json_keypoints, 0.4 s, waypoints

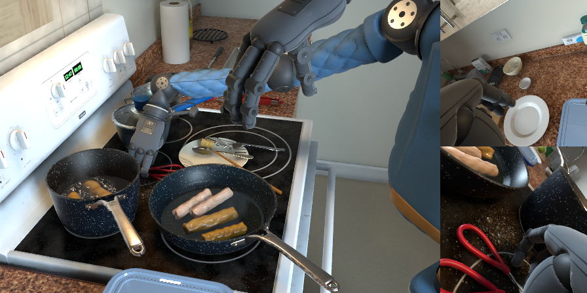R 499 -611 10, 17 -12 -98, 71 70 4, 26, tips 17 17 108, 27 76 109, 6 44 75, -13 40 66. L 536 -73 438, 0 0 -100, -100 0 0, 96, tips 17 13 122, 29 -106 123, 6 -107 125, -18 -107 121. Camera 879 351 686, -46 -73 -51, -85 53 1
{"right": {"points": [479.2, -597.2, 127.4, 482.8, -627.6, 9.1, 515.7, -595.2, 10.8], "thumb": [17.5, 17.0, 107.7], "index": [26.6, 75.6, 109.2], "middle": [5.6, 43.9, 74.8], "ring": [-13.1, 40.2, 66.4]}, "left": {"points": [536.0, -72.9, 557.8, 477.8, -72.7, 437.9, 593.8, -72.6, 437.7], "thumb": [16.8, 12.6, 122.0], "index": [29.1, -106.0, 123.5], "middle": [5.6, -106.9, 124.6], "ring": [-18.0, -107.0, 121.0]}}

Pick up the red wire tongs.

{"right": {"points": [479.3, -596.5, 117.3, 482.9, -627.1, -0.9, 516.0, -594.5, 0.7], "thumb": [17.5, 16.8, 107.6], "index": [26.4, 75.7, 109.2], "middle": [5.6, 43.9, 74.9], "ring": [-13.1, 40.4, 67.2]}, "left": {"points": [535.7, -72.7, 557.8, 477.6, -72.6, 437.9, 593.6, -72.6, 437.8]}}
